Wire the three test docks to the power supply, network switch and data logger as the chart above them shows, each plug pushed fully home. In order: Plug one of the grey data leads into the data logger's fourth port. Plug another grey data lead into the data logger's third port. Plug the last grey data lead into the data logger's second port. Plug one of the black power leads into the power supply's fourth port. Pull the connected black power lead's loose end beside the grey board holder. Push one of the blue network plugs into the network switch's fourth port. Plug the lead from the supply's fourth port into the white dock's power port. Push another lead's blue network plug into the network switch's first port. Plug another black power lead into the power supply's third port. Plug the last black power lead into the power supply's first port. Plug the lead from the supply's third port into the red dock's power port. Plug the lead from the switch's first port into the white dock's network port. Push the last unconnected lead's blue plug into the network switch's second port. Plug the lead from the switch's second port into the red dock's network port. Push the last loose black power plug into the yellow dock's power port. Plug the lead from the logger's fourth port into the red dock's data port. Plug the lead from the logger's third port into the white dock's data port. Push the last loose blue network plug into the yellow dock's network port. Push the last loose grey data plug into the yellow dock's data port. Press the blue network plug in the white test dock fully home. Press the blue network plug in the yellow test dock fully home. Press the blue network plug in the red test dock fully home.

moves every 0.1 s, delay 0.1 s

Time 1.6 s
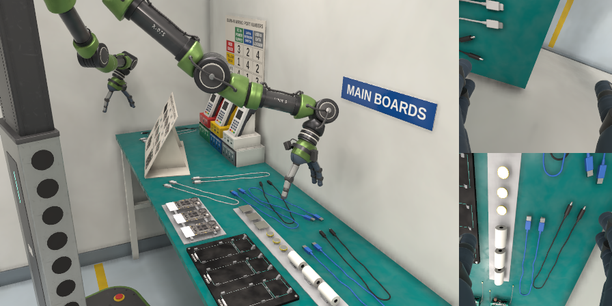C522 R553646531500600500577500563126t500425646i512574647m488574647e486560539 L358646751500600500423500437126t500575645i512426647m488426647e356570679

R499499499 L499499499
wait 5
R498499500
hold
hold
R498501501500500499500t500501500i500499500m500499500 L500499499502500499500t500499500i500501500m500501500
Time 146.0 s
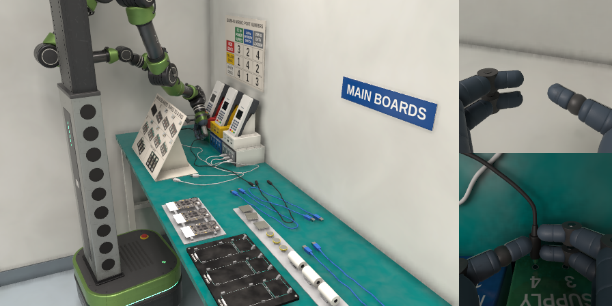C522 R460688748499600500451500587005t500488629i512510631m488511631e426592692 L416588790581481556515598510023t500520630i512480630m488481630e297575709

hold
hold
R501499499498500504500
R501500499497500507500
R502499499497500507500
hold
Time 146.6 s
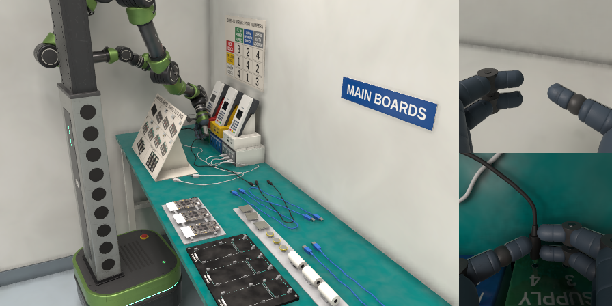C522 R461688748495600498451500587005t500488629i512510631m488511631e427591694 L416588790581481556515598510023t500520630i512480630m488481630e297575709

hold
hold
Rt500504498i500497498m500497499
Rt500505497i500496498m500497498
R501500500500501501500
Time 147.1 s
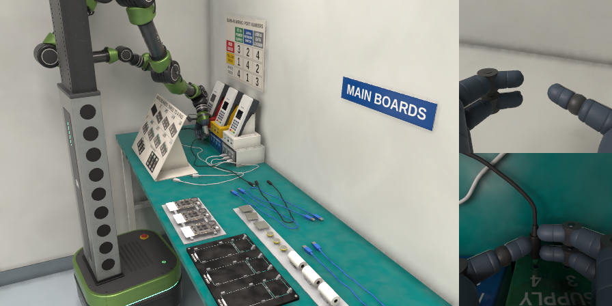C522 R461688748493600496450499587005t500488629i512510631m488511631e428590695 L416588790581481556515598510023t500520630i512480630m488481630e297575709

R501501500m500496498
R502502501500502500500
R504502501501501498500
R505502502502501497500
R505502501502500497500
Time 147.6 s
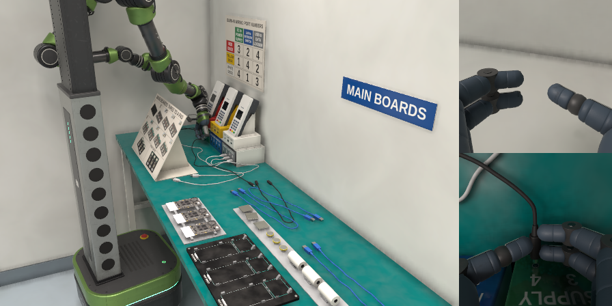C522 R461688748495600498452500588005t500489629i512510631m488510630e428590696 L416588790581481556515598510023t500520630i512480630m488481630e297575709

R504501501
R503499500
R502498500
hold
hold
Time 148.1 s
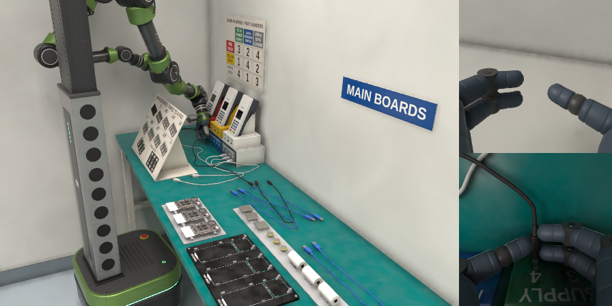C522 R462688749498600499452500588005t500489629i512510631m488510631e427591694 L416588790581481556515598510023t500520630i512480630m488481630e297575709

hold
R504498501500500499500t500507496i500493496m500494497
R506498502501500497500t500512493i500490494m500490495
R507498503502500496500t500513492i500489493m500489494
R508498504503500495500
R509498504t500511493i500488493
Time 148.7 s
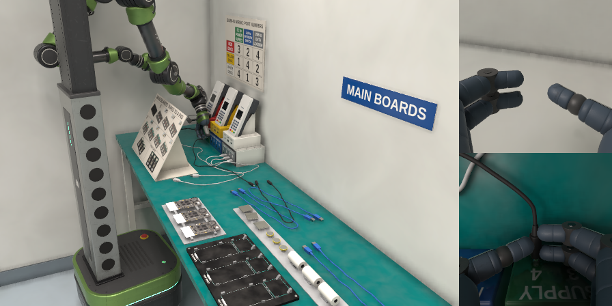C522 R463688749500600500452500588003t500490628i512510630m488510631e427591694 L416588790581481556515598510023t500520630i512480630m488481630e297575709

R510498504
R511498505
R512498505
Rt500511493i500489494
hold
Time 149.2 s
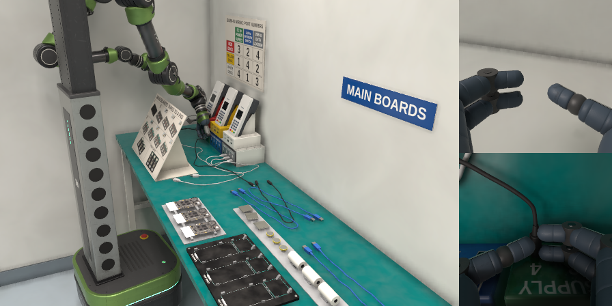C522 R464688750505600502451501587002t500491628i512510630m488510631e427591693 L415588790581481556516598510023t500520630i512480630m488481630e297575709

hold
hold
R505499502
R501500500
R500500499
R499500499
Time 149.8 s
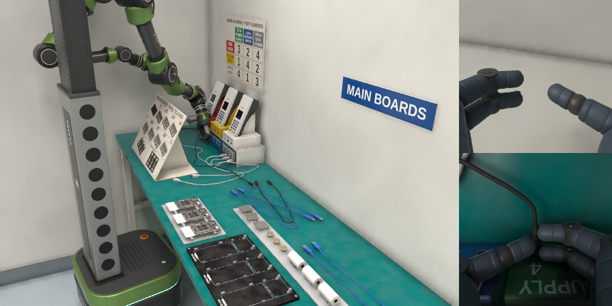C522 R465688750506600503451501587002t500491628i512510630m488510631e426592693 L415588790581481556516598510023t500520630i512480630m488481630e297575709

R499500499
hold
hold
Rt500506496i500494497m500495497
Rt500499500i500499500m500499500
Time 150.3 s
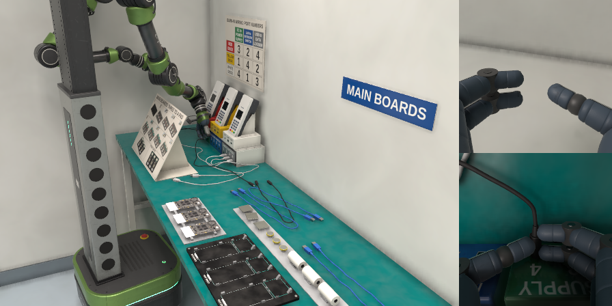C522 R464688750505600503452500587002t500491628i512510631m488510630e426592692 L416588790581481556515598510023t500520630i512480630m488481630e297575709

Rt500498500i500501500m500501500
Rt500497500i500503500m500503500
Rt500497500i500504500m500504500
Rt500493501i500508500m500508500
Rt500493501i500506500
